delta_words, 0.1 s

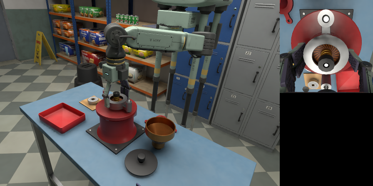R -75 352 597, 0 100 0, -65 0 -76, 82. Camera 512, 2 47 88, 100 -5 0

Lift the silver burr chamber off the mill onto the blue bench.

R up 23 tipaway 0 close 9
